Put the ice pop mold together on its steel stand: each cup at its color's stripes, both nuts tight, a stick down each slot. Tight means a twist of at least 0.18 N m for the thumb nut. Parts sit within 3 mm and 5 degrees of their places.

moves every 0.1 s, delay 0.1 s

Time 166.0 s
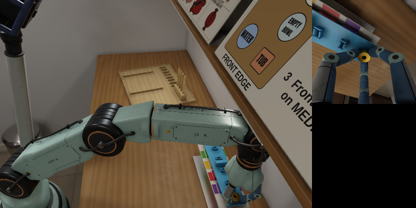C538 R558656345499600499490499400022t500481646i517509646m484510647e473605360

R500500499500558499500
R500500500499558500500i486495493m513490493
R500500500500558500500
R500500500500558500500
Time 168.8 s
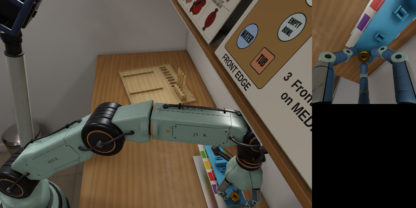C538 R558656345500600500595500531033t500475647i521512646m478512646e473605360

R500500501500441500500
R500500500500442500500
R500500500500441500500
R500500500500442500500
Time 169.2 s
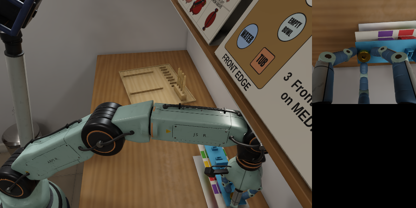C538 R558656345500600500524500597033t500475647i521512646m478512646e473605360

R500500500500442500500
R500500500500442500500
R500500500500442500500
R500500500500441500500
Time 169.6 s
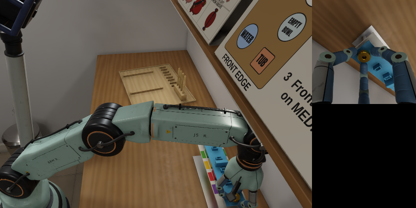C538 R558656345500600500440500580033t500475647i521512646m478512646e473605360

R500500500500446500500
R500500500500466500500
hold
hold
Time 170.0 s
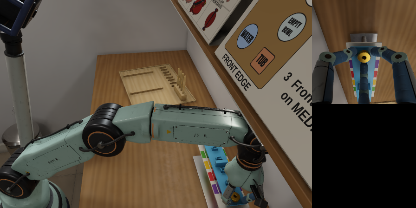C538 R558656345500600500408500539033t500475647i521512646m478512646e473605360

hold
R500501500499501499500t500506499i496498500m504498500
R500501500499502499500
R499500500500502500500t500505500m504498500
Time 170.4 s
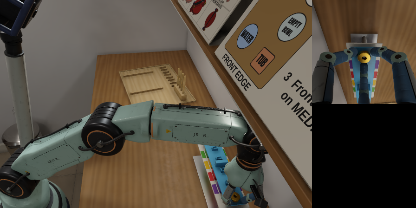C538 R558656345500600499409501540027t500479646i519511646m480511646e473604360

R500500500500506500500t500499500i496498500m504498500
R500500500500524500500t500501500i499500500m501500500
R500500500500543500500t500507497i491495496m509495496
R500500500500553500500t500514494i483491491m516490491
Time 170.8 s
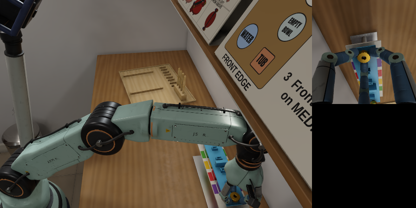C538 R558656345500600499428501570024t500480647i517510647m483511647e473605360

R500500500500554499500t500518491i478488486m521487486
R500500500500554499500i479489487m520487487
R500500500500553500500t500516492m519487488
R500499500500553500500
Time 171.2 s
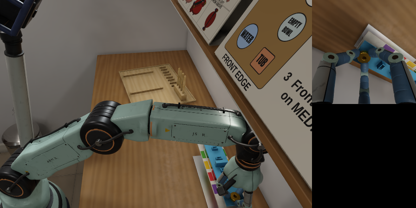C538 R558656345500600499502501600021t500482646i516509646m484510645e473604360

R500499500500554500500
R500499500501554499500
R500500500500554499500
R500500500500554500500
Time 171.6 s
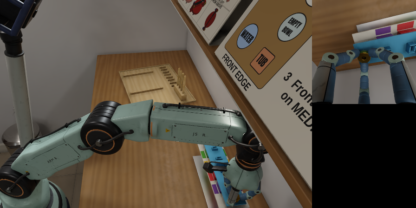C538 R558656345501600499575500567021t500482646i516509646m484510646e472604360

R500499500501554500500
R500499500501554500500
R500499500500554500500
R500499500500554499500
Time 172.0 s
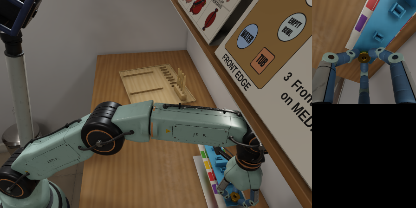C538 R558656345500600499600500491021t500482646i516509646m484510646e473605360

R500499500500554499500
R500499500500554500500
R500499500500554500500
R500499500500554499500
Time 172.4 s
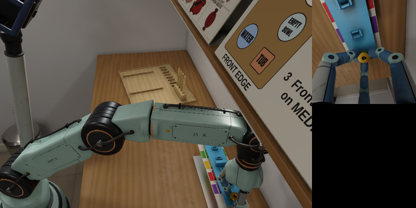C538 R558656345500600499561499421021t500482646i516509646m484510646e473604360

R500499500500554499500
R500499500500554500500
R500499500500551500500
R500499500500538500500
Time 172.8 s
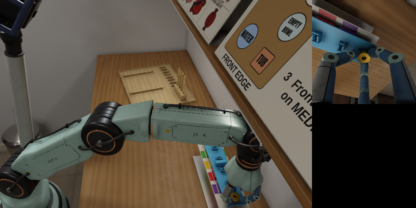C538 R558656345500600499486499401021t500482646i516509646m484510646e473604360

R500499500500524500500
R500499500500512500500i479491488
hold
hold
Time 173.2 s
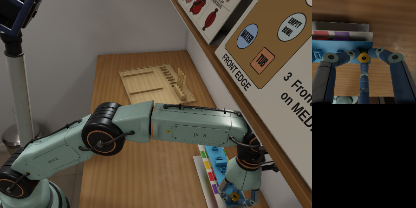C538 R558656345500600499464499407021t500482646i516509646m484510646e473605360

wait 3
R500498500
hold
hold
R499498500500512499500
R499498500500524499500
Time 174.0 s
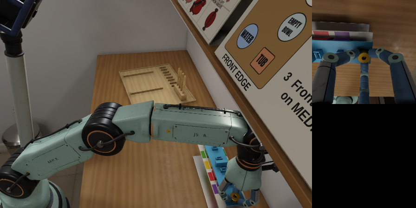C538 R558656345500600499458500409021t500482646i516509646m484510646e473604360

R500498500500527500500
R500498500500527500500
R500498500500528500500
R499498500500525500500
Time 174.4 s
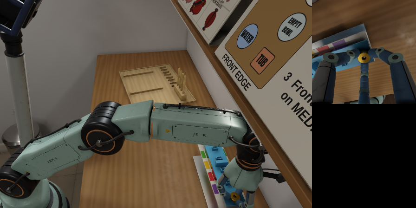C538 R558656345501600499428500430021t500482646i516509646m484511646e473604360

R500498500500516500500
hold
hold
Rm518486489
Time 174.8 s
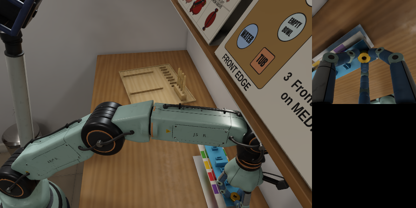C538 R558656345500600499416500445021t500482646i516509646m484511646e473604360

hold
R499498500500508500500
R499498500500521500500
R500498500500530500500i478492488m518485488
R500498500500534500500
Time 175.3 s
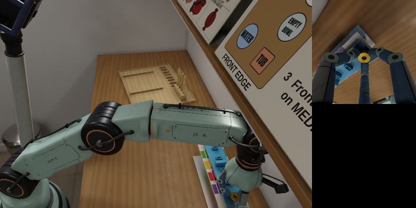C538 R558656345500600499405500470021t500482646i517508646m485511646e473604360

R499498500500526500500
R499498500500512500500
hold
R500498500500501500500i477494488m516484489
